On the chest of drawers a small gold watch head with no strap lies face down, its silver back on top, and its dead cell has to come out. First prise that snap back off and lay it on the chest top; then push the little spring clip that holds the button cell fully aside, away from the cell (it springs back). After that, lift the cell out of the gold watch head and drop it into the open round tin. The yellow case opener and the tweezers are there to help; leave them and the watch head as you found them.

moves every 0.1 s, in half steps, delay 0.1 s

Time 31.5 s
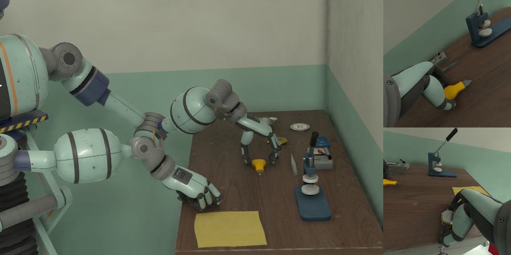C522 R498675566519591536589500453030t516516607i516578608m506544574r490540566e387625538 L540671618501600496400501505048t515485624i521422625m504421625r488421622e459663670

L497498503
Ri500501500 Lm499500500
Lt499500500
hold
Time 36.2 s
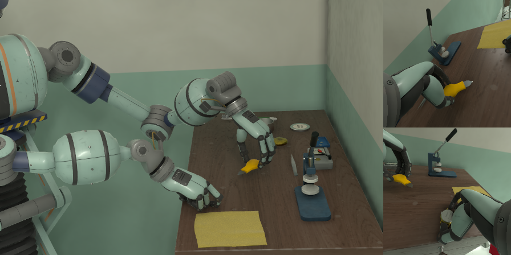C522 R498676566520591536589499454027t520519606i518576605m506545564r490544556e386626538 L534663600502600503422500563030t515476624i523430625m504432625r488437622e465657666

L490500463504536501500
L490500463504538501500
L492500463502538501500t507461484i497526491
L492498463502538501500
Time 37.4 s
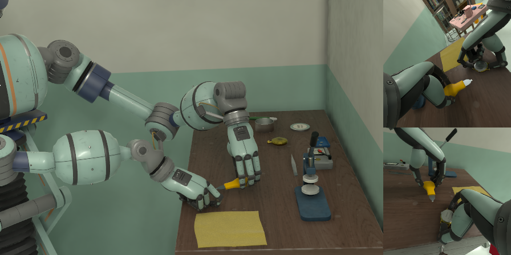C522 R498676566520591537589499454027t520519606i518576605m506545564r490544556e386626538 L523665574506599508481493598030t517476624i522430626m504433625r488437622e470651651

L484512477500506500500
L493508487
L499504496t504461484i498527490
hold
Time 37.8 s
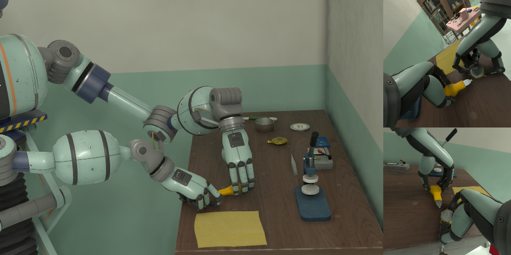C522 R498676566520591537589499454027t520519606i518576606m506545564r490544556e386626538 L521666571507599508483493598030t517476624i522430626m504433625r488437622e470651649

hold
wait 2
L505506503
Lt503461484
L504506501
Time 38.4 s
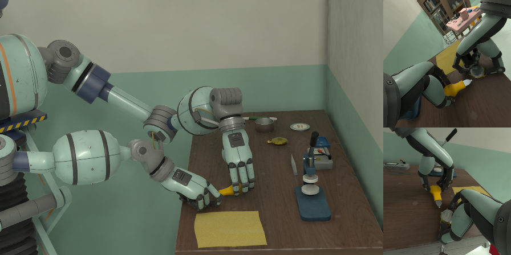C522 R498676566520591536589499454027t520519606i518576606m506545564r490544556e386626538 L521666571507599508483493598030t516476624i522430626m504433625r488437622e470651649

hold
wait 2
L500502500
L498502499500502500500
L495504497
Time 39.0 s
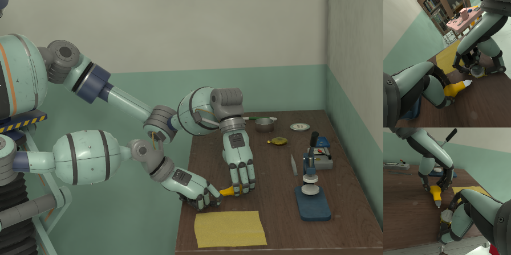C522 R498676566520591536589499454027t520519606i518576606m506545564r490544556e386626538 L521666571507599508483493598030t515476624i522430626m504433625r488437622e470651649

L495504495
L495504497500502500500
L495502497
hold
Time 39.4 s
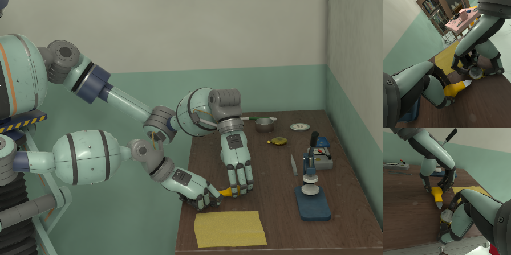C522 R498676566520591536589499454027t520519606i518576606m506545564r490544556e386626538 L520667570508599508485493599030t515476624i522430626m504433625r488437622e469652649

hold
hold
L501504498501504502500
L500504492499508502500
L499504490498512501500
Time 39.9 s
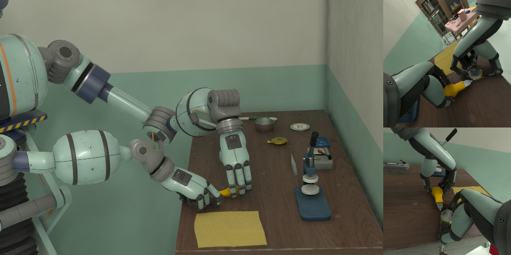C522 R498676566520591536589499454027t520519606i518576606m506545564r490544556e386626538 L519667569507599508486493599030t515476624i522430626m504433625r488437622e469652649

L498504492500510500500
L499504496500506500500
hold
hold
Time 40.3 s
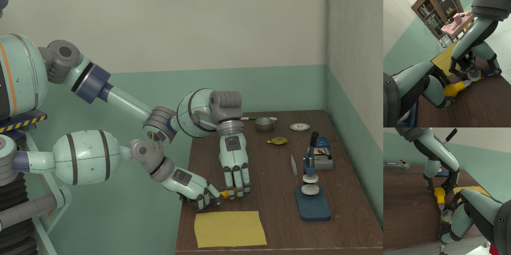C522 R498676566520591536589499454027t520519606i518576606m506545564r490544556e386626538 L519667567508599507493493599030t515476624i522430626m504433625r488437622e470651647

hold
L502504501
L504506501
L504508499
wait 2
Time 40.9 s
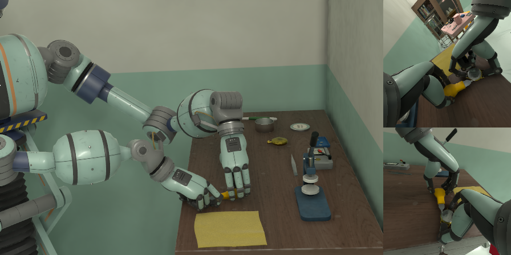C522 R498676566520591536589499454027t520519606i518576606m506545564r490544556e386626538 L519668567508599507493494600030t515476624i522430626m504433625r488437622e469651647

hold
L502504501
L502506501t503462484m502513494
hold
hold
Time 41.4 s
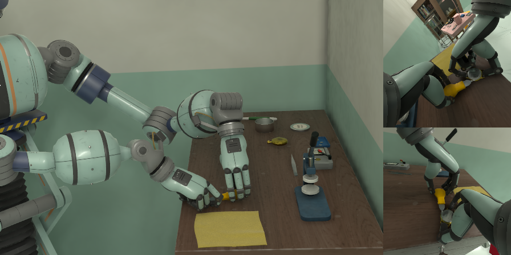C522 R498676566520591536589499454027t520519606i518576606m506545564r490544556e386626538 L519668567508599507493494600030t515476624i522430625m504432625r488437622e469652647

hold
hold
hold
L503500503501500504500
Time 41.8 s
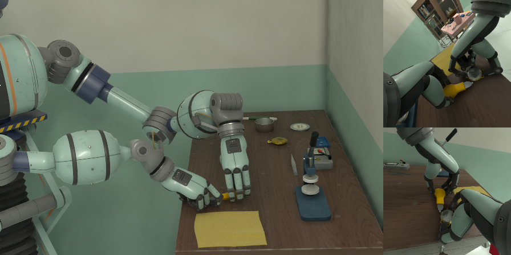C522 R498676566520591536589499454027t520519606i518576606m506545564r490544556e386626538 L519668567508599507493494600030t513476624i522431625m505432625r488437622e469652647

L505500505502498506500t507462485m500514495
L505500505500498506500
L505500505499498504500
L503500503499498502500
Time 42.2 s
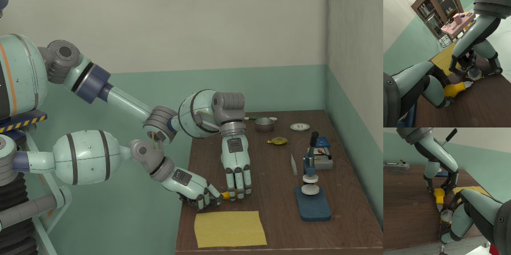C522 R498676566520591537589499454027t520519606i518576606m506545564r490544556e386626538 L519668568505600507492493599030t514476624i522431625m505432625r488437622e470651647

L502500501
hold
hold
L501502498
L501504496
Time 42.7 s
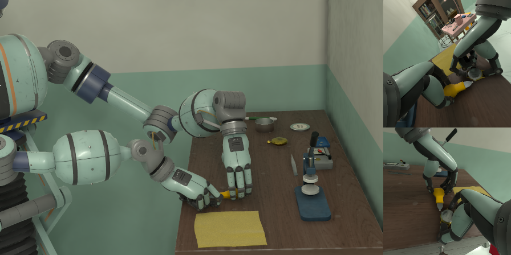C522 R498676566520591536589499454027t520519606i518576606m506545564r490544556e386626538 L519668568504600507491493599030t514476624i522431625m505432625r488437622e470651647

L499504496t507461484i497527489
L499504496
Lt507459483i499528490m501516495
Lt502481490i502513496m499506499r500504500
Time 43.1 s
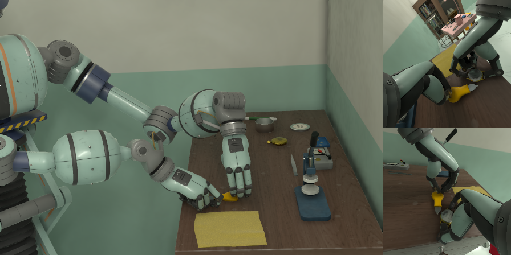C522 R498676566520591536589499454027t520519606i518576606m506545564r490544556e386626538 L519668567504600507491493599000t518454618i518445620m505443621r488437622e470651646

Lt497515507i503489505m499493505r500501500
Lt497513507i502493504m499494505r500504500
Lt498508505i500498502m500499503r500505500
Lt499498501i500504500m500504500
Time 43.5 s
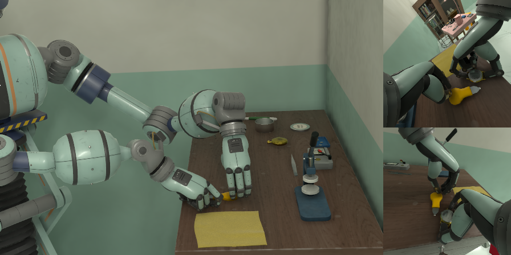C522 R498676566520591536589499454027t520519606i518576606m506545564r490544556e386626538 L519668567504600507491493599008t516462623i521438625m504440625r488439622e470651646

Lt500494500i500506500m500505500r500505500
Lt500495500i500505500m500505500r500505500
Lt500496500i500505500m500505500r500505500
L501498502t500507500i500497500m500495500r500494500
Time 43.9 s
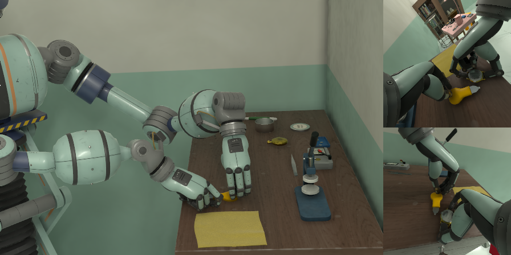C522 R498676566520591536589499454027t520519606i518576606m506545564r490544556e386626538 L519668567504600507491493599000t515459624i521444626m504447625r488447622e470651646

L501490502t500513500i500492500m500489500r500492499
L501488502498502501500t500515500i500489500m500487500r500488500
L501494504497508503500t500512500i500489500m500488500r500490500
L500502508497512505500t500510500i500489500m500489500r500489500
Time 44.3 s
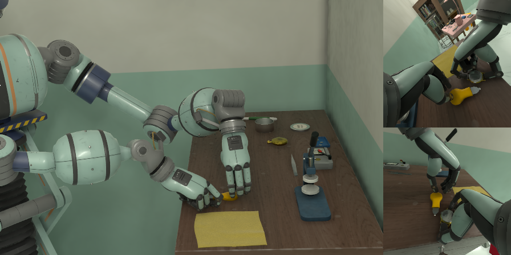C522 R498676566520591537589499454027t520519606i518576606m506545564r490544556e386626538 L519666567504600506492494600021t515472624i521436626m504436625r488437621e470650646

L500504508495512505500t500510500i500489500m500489500r500488500
L498504509495512505500t500509500i500491500m500491500r500489500
L498504509496512507500
L498502509498512507500
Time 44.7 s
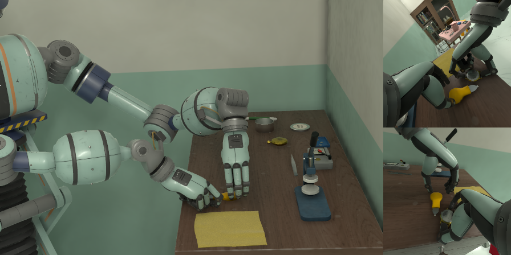C522 R498676566520591536589499454027t520519606i518576606m506545564r490544556e386626538 L518666568502600503500497600044t515482624i521424626m504424625r488425621e470650647

L500502506495512505500
L500502508495512505500
L498504509495512505500
L500502506497508505500
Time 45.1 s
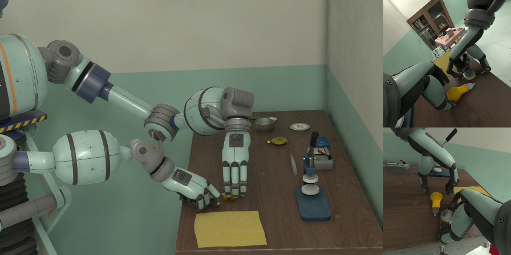C522 R498676566520591536589499454027t520519606i518576606m506545564r490544556e386626538 L517666570498600500511500599049t515485624i521422626m504421625r488422621e471649647

L501502504499504502500
hold
hold
hold
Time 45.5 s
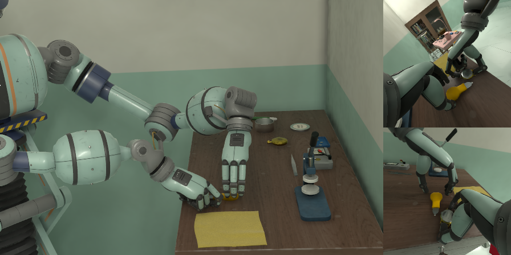C522 R498676566520591536589499454027t520519606i518576606m506545564r490544556e386626538 L517666570497600499514501599049t515485624i521422626m504421625r488422621e471649647

L502506499
L501510498500504500500
L501512498500506500500
L501510498500506500500
L501510498501504502500
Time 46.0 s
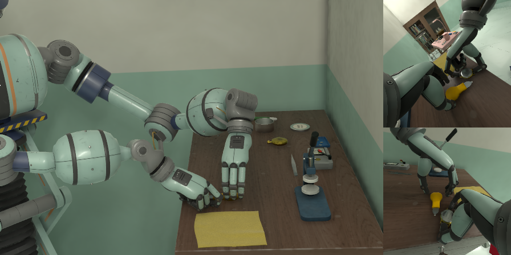C522 R498676566520591537589499454027t520519606i518576606m506545564r490544556e386626538 L517667570497600499516501599049t515485624i521422626m504421625r488422621e471649647

L502510499
L500510500
L501510502
L501508502
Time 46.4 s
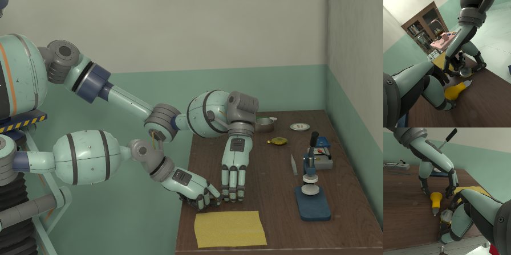C522 R498676566520591536589499454027t520519606i518576606m506545564r490544556e386626538 L517669569496600500518501598049t515485624i521422626m504421625r488422621e471649646

L502508501
L502508501
L502510501500500500500
L501510502
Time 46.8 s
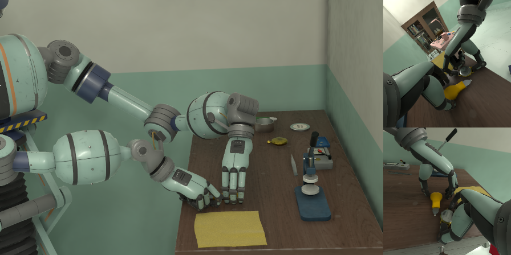C522 R498676566520591537589499454027t520519606i518576606m506545564r490544556e386626538 L517670569496600500518501598049t515485624i521422626m504421625r488422621e471650646

L500510500
L501502502
hold
hold
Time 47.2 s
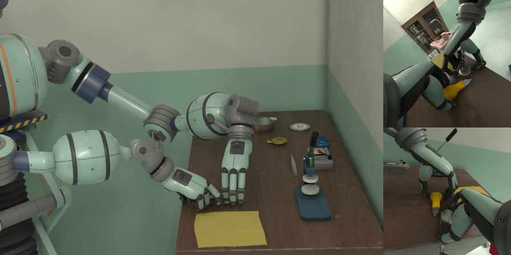C522 R498676566520591536589499454027t520519606i518576606m506545564r490544556e386626538 L517671569497600500518501598049t515485624i521422626m504422625r488422621e470650646

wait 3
L502504499t500498500i500502500m500501500r500501500
L502506499t500494500i500505500m500505500r500505500
Li500505500
Lt500495500i500506500m500505500r500505500
L501506502t500496500i500506500m500505500r500505500
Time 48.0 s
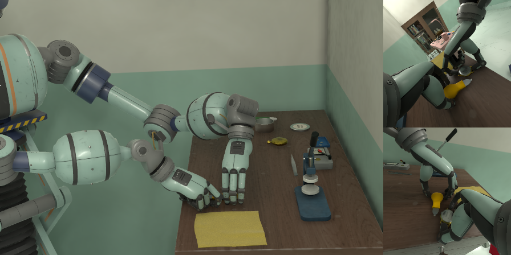C522 R498676566520591536589499454027t520519606i518576606m506545564r490544556e386626538 L517671569497600499518501598041t515481625i521426626m504425625r488425621e470650646

Lt500495500i500506500m500505500r500505500
Lt501500500i500500499m500505501r500505500
Li500500499m500505500r500505500
Lm500505500r500505500
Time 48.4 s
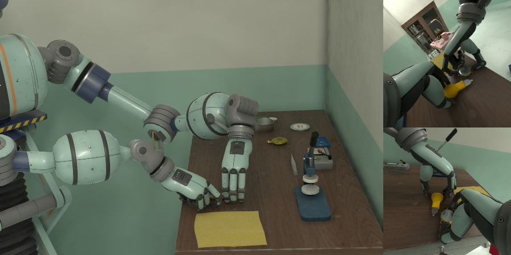C522 R498676566520591536589499454027t520519606i518576606m506545564r490544556e386626538 L517671569497600500518501598035t515480625i521429626m504431625r488432621e470650646

Li500499500m500505500r500505500
Lt500492499i500502500m500501500r500501500
Lt501480495i500509498m500503498r500499500
Lt502470491i499515496m500507497
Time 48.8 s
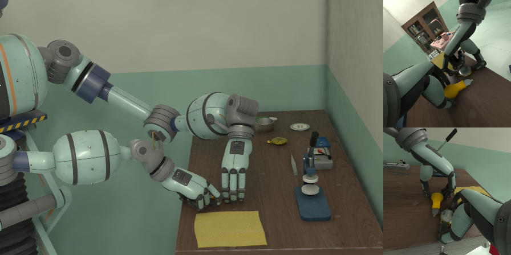C522 R498676566520591536589499454027t520519606i518576606m506545564r490544556e386626538 L517671569497600499518501598035t516480625i521429625m504433626r488437621e470650646

Lt502470491i499516496m500509497
Li499517496m501510497r500501500
L502500501
L502494501i499518495m501511496
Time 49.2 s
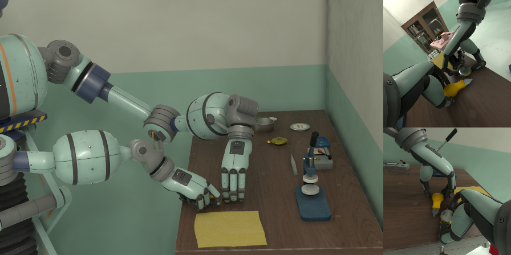C522 R498676566520591536589499454027t520519606i518576606m506545564r490544556e386626538 L517671569497600499518501598031t515476624i521429625m504433625r488436621e470650646

L504494499503494495500
L507494496506488490500
L509496496507486488500
L509496496507486488500
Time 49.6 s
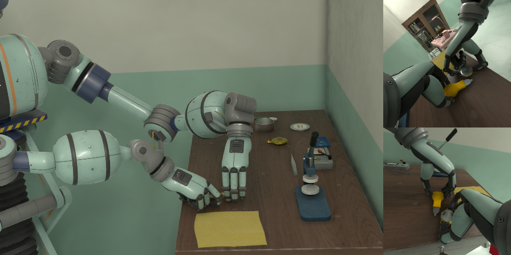C522 R498676566520591536589499454027t520519606i518576606m506545564r490544556e386626538 L518669569500600502514498599031t515476624i521429625m504433625r488437621e470650646

L509496496507486488500
L509498496507486488500
hold
L502500499501496498500
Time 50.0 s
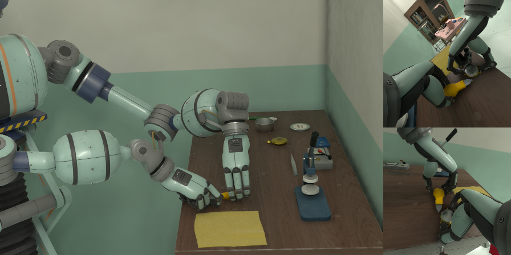C522 R498676566520591536589499454027t520519606i518576606m506545564r490544556e386626538 L520668568508599507503492600031t515476624i521429625m504433625r488437621e471650646

hold
L502502501500500500500
hold
L502500499502496499500
L501498498504494499500
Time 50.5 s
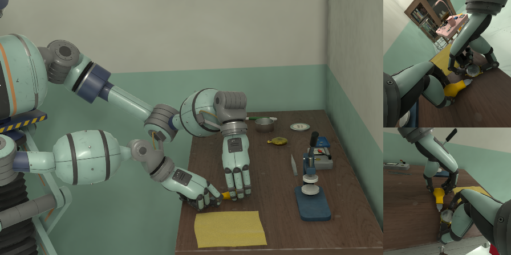C522 R498676566520591536589499454027t520519606i518576606m506545564r490544556e386626538 L520668568510599508501492600031t515476624i521429625m504433625r488437621e471650647

L499498498503492497500
L499500498501492498500
L499500498502494499500
L499502498
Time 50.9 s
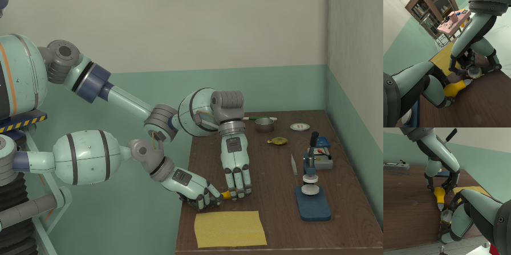C522 R498676566520591537589499454027t520519606i518576606m506545564r490544556e386626538 L520667567511599511496489599031t515476624i521429625m504433625r488437621e471650646

hold
hold
hold
L502504501
L502506501
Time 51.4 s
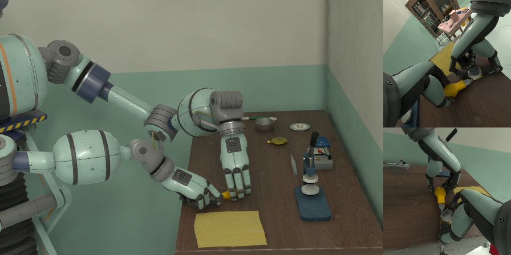C522 R498676566520591536589499454027t520519606i518576606m506545564r490544556e386626538 L520667567511599512495489599031t515476624i521429625m504433625r488437621e471649646

hold
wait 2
L500502500
L499502498
hold
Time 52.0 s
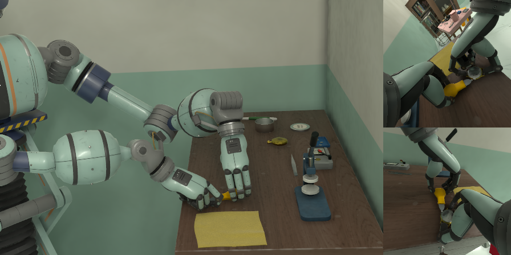C522 R498676566520591536589499454027t520519606i518576606m506545564r490544556e386626538 L519668567511599512495489599031t515476624i521429625m504433625r488437621e470650646

L500502500
hold
hold
L502504501
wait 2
